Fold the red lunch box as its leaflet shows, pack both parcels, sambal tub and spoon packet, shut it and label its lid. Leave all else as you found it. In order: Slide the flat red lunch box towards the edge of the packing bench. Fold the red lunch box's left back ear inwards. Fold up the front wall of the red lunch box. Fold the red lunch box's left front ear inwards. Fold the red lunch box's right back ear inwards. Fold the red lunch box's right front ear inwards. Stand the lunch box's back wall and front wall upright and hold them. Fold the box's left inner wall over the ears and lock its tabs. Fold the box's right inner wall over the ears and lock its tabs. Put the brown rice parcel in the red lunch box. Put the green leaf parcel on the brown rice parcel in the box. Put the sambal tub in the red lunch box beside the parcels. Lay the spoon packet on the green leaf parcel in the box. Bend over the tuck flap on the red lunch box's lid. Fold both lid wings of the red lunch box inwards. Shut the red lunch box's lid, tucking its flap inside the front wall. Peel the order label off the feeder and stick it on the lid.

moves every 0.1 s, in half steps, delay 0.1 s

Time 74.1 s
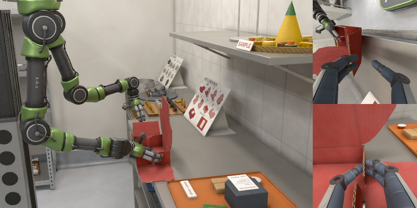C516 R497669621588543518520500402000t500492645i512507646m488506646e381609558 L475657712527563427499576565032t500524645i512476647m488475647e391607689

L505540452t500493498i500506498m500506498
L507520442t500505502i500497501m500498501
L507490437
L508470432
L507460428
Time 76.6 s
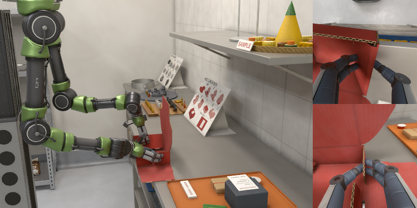C516 R497669621588543518520500402000t500492645i512507646m488506646e381609558 L480669672528596490488514598029t500524644i512477646m488479646e382610672

Lt500494499
Lt500493499i500503500m500504500
Lt500495499i500502500m500502500
Lt500497499i500501500m500501500
Lt500498500i500499501m500499500
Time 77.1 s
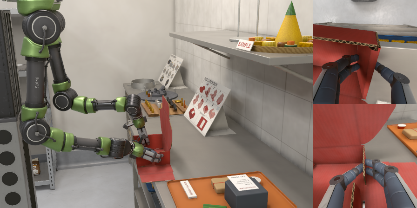C516 R497669621588543518520500402000t500492645i512507646m488506646e381609559 L480671672527596493487510599025t500523645i512479646m488482646e382610672

L499504501501500501500t500493498i500502499m500503499
L497504503t500489497i500506499m500506498
L497504506t500487496i500508498m500508498
L497504508501500501500i500508498m500508498
L497504508503500500500t500487496i500507498m500508498
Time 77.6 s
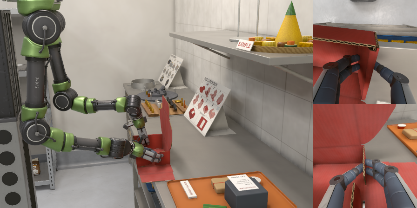C516 R497669621588543518520500402000t500492645i512507646m488506646e381609558 L480671673527596494487509599020t500520644i512481646m488483645e382610672

L497504508t500488496i500508498m500510497
L497504508503498500500t500488496i500509497m500511496
L497504511504498502500t500488496i500511497m500512496
L497504511t500487496i500512497m500513496
Lt500487495m500514495
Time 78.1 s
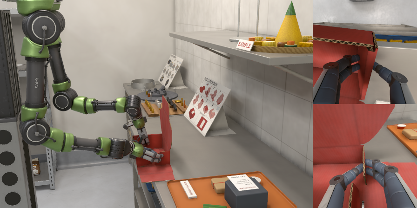C516 R497669621589543518520500402000t500492645i512507646m488506646e381609558 L480671674527596496487507599018t500517643i512481646m488483645e382610672

L495504507496500501500t500486495i500513496m500515495
L495502507486502499500
L497500508477502499500t500485494i500514495m500516494
L497500508470504497500
L497498508468504497500
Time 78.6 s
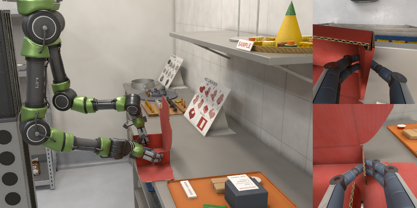C516 R497669621589542518520500402000t500492645i512506646m488506646e381609558 L480671674527596489488515598017t500516643i512481646m488483645e381610672

L497496506468504494500t500485494i500515495m500517493
L497494503475502496500
L499494501483502497500
hold
hold
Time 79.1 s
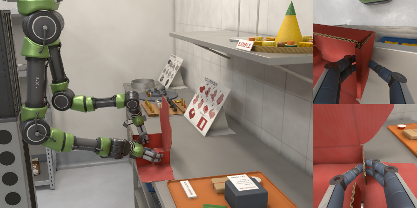C516 R497669621589542518520500402000t500492645i512506646m488506646e381609558 L480671675529591471491532594016t500515643i512482646m488483646e379611673

Lt500487495m500518492
hold
hold
hold
hold
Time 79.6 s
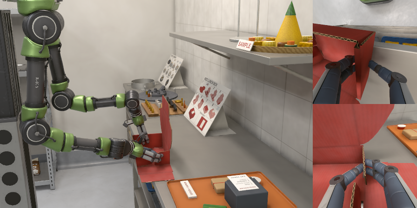C516 R497669621589542518520500402000t500492645i512506646m488506646e381609558 L480671675529591471491533594014t500515643i512484646m488484645e379611674

hold
L499498499500500500500
hold
hold
hold
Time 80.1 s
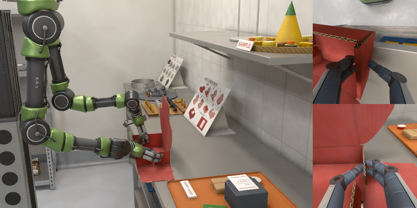C516 R497669621589542518520500402000t500492645i512506646m488506646e381609558 L480671675529591471491533594013t500515643i512485646m488485645e379611674

hold
hold
hold
hold
hold
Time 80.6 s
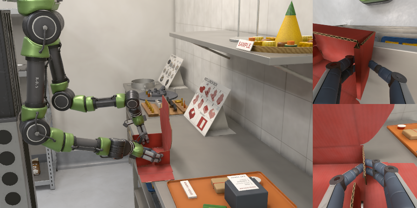C516 R497669621589542518520500402000t500492645i512506646m488506646e381609558 L480671675529591471491533594013t500515643i512485646m488485645e379611674

hold
Li500510496m500516493
hold
hold
R499500501500504500500
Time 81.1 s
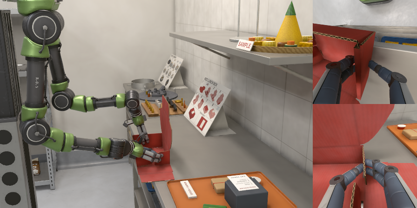C516 R497669621589542518520500402000t500492645i512506646m488506646e381609558 L480671675529591471491533594013t500515643i512485646m488486645e379611674

R498500504500508500500
R500500506500510500500
R500500506500510500500
R500500506500508500500
hold
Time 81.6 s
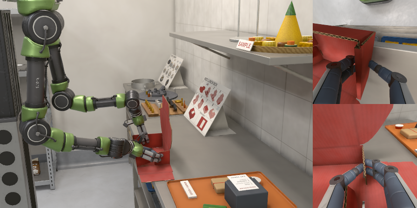C516 R497669622589543515516500401000t500492645i512506646m488506646e381609558 L480671675529591471491533594012t500515643i512486645m488487645e379611674

hold
R500500503
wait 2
L497498500497500500500
L497498500494500500500
L497498503492500500500
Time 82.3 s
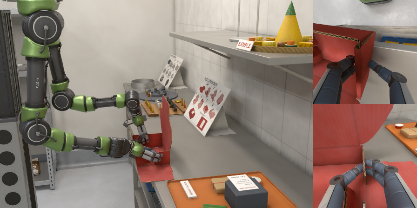C516 R497669622589543515516500401000t500492645i512506646m488506646e381609558 L480671675529591471491533594011t500515643i512487645m488487645e379611674

L497498506489502500500
L497498506487502498500
L495498507487502498500t500486496i500510496m500517492
L497498506490502498500
L497498506492502500500
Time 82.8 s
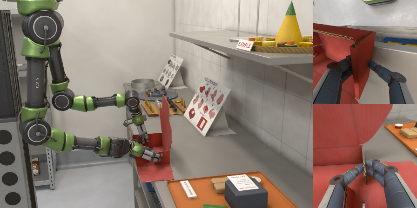C516 R497669622589543514516500401000t500492645i512506646m488507646e381609558 L480671676529589464492540591010t500514643i512487645m488487645e379611674

L498498504494500500500
Lt500487495i500510496m500519491
hold
hold
Li500511495
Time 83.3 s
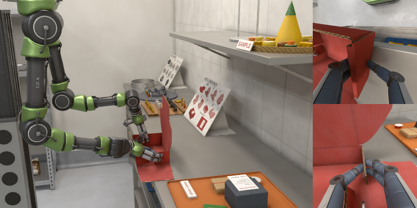C516 R497669622589543514515500401000t500492645i512506646m488507646e381609558 L480670677529588461493542590005t500512643i512490645m488489644e379611674

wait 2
L499498499506500500500
L499500499511500500500
L499502499520498501500
L500502497524498502500
L500504497527496502500
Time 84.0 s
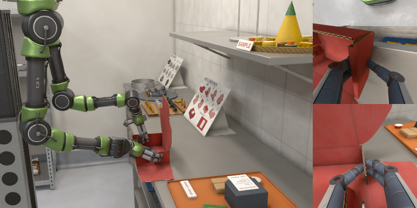C516 R497669622589543514515500401000t500492645i512506646m488507646e381609558 L480671677528590466492537593005t500512643i512491644m488490644e379611674

L499504496527496502500t500487496i500512495
L499506496525496501500
L499508496524496502500
L499512496522496504500
L499514496522498504500i500511495m500515493
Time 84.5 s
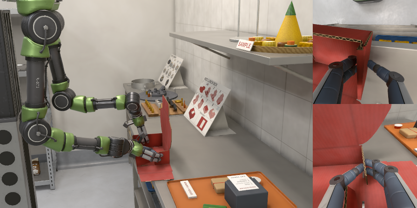C516 R497669622589543513515500401000t500492645i512506646m488507646e382609558 L480671676528595485490519598004t500512644i512491644m488491644e380610673

L499516496522498504500
L500518497522498504500
L500522497520498504500
L499524499520498504500t500482491i500509497m500510497
L499524499517498503500
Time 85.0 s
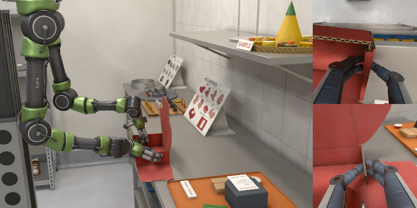C516 R497669622589543513515500401000t500492645i512506646m488507646e382609558 L480672676526596501487502599004t500513644i512492643m488492643e383610672

L499524499514498503500
hold
L499522499
hold
hold
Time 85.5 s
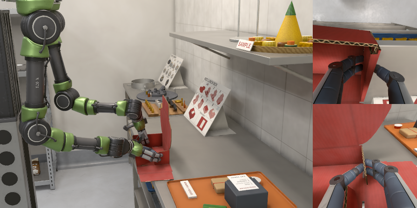C516 R497669622589543513515500401000t500492645i512506646m488507646e382609558 L480672676526596510486493599004t500512643i512491644m488491644e385610671

L497522500494500500500t500485494i500509497m500510497
L499524501490502498500t500488495i500507498m500508498
L496528504479504495500t500490496i500505498m500506498
L495530507472504490500t500491497i500504499m500506499
L494528508467506487500m500505499
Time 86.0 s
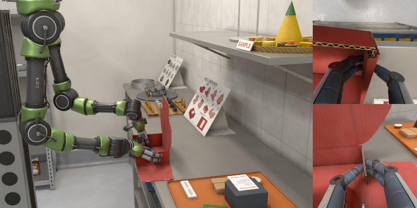C516 R497669622589543513515500401000t500492645i512506646m488507646e382610558 L480674676528596504487500599004t500512643i512491644m488490644e383610671

L494524508465506486500t500493498i500504499
L494518505469504487500t500494498
L494516505478502491500t500495499
Lt500496499m500507497
Li500504499
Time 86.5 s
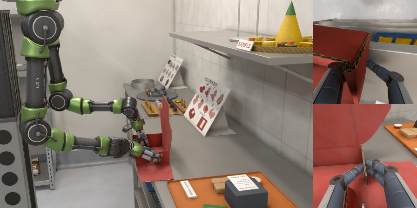C516 R497669622589543513514500401000t500492645i512506646m488507646e382610558 L480676677536592484491521597005t500510643i512489644m488488646e377611673

Lm500508497
L496514501499500501500
hold
hold
R500500500500500500500
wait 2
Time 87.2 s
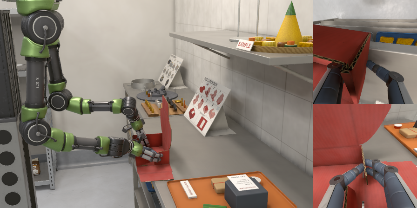C516 R497669622589543513515500401000t500492645i512506646m488507646e382609558 L480676677537591482491522597005t500511643i512489644m488488646e376611673

hold
Rt500512494i500490495m500489495 Lt500493497i500507498m500512495
Rt500502499i500498499m500498499 Lt500487494i500512496m500516492
Rt500499500i500501500m500501500 Lt500486494m500517492
Rt500498500i500502500m500502500
Rt500497500i500503500m500503500
Rt500494500i500507500m500506500 Li500513496
Rt500484500i500515500m500514500
Rt500478500i500520500m500520500
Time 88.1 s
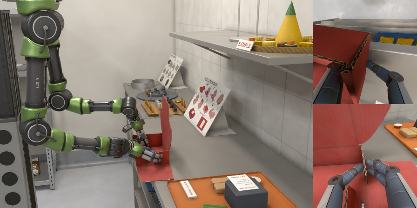C516 R497669622589543513515500401005t500488645i512510646m488511646e381609558 L480676677537591482491523597004t500510642i512489644m488489645e376611673

Rt500475500i500522500m500522500
Rt500479500i500523500m500523500
Rm500516500
hold
hold
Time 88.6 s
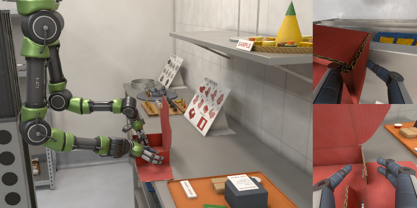C516 R497669622589543513515500401063t500459645i512539647m488539647e382609558 L480676677536591482491523597004t500510642i512489644m488489645e376611673

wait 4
Li500512496m500518492
R500498503
R500496503
R497490503
R493482501500502497500
R489472500
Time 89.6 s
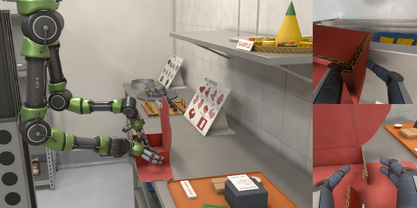C516 R497668622589543513515500401069t500456645i512543646m488543647e381609558 L480676677536591482491523597004t500510642i512489644m488489645e376611673

R486462499
R485454498500500500500
R485446498
R483442497
R483440497496498498500
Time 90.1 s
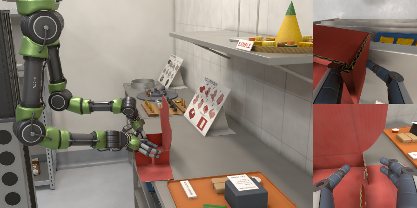C516 R494659622590542513514500401069t500456645i512543646m488543647e377608555 L480676677537591482491523597004t500510642i512489644m488489645e376611673

R488446490487492495500 Lt500488495m500518491
R498464477471478489500
R506482465455464484500
R506496459447454481500
R502502458446448479500
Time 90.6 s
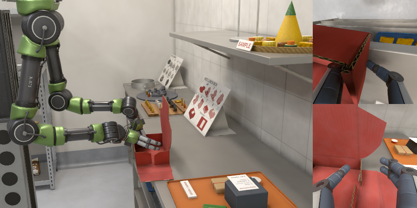C516 R493651617590539518526482405069t500456645i512543646m488543647e372607553 L480676677537591482491523597004t500510643i512489644m488489645e376611673

R496504460448442480500
R492504461453440481500
R487504463455436481500
R484504463460434483500
R483504461462432483500
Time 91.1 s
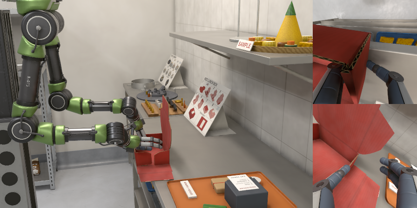C516 R491652610583537541555447436069t500456645i512543646m488543647e370607561 L480676677537591482491523597004t500510643i512489644m488489645e376611673

R485502457464432484500
R488504451465432483500
R492508445465432483500
R495514436465434483500 Lm500519490
R497520429462436483500
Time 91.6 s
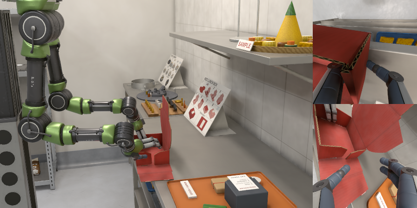C516 R488653600561541567567428483069t500456645i512543646m488543647e379609567 L480676677537591482491523597004t500510643i512489644m488489645e376611673

R494528426460438480500
R489538429457440480500
R481548436456440478500
R475556447454440477500
R470564459453440476500
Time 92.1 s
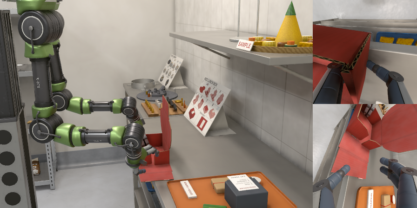C516 R486660586536555575553421532069t500456645i512543646m488543647e390611567 L480676677536591482491523597004t500510643i512490644m488489645e376611673

R470568473453438473500
R473566492453438470500
R480562508456438467500
R489554521459440464500
R496544528464444467500
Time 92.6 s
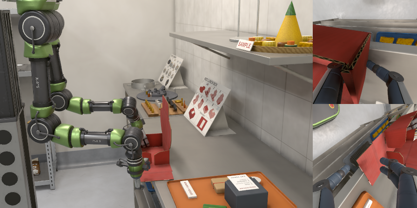C516 R480674582518573566514431571069t500456645i512543646m488543647e388611567 L480676677536591482491523597004t500510643i512490644m488489645e376611673

R500532530473456473500
R500520524481470479500
hold
hold
R500500503499498499500
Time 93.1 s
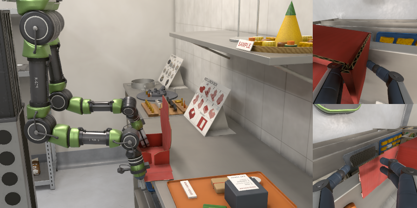C516 R480680586514580558484444581069t500456645i512543646m488543647e385610565 L480676677536591482491523597004t500510643i512490644m488489645e376611673

hold
hold
R498500510
R496498520
R493492534
R493480542 Lm500520489
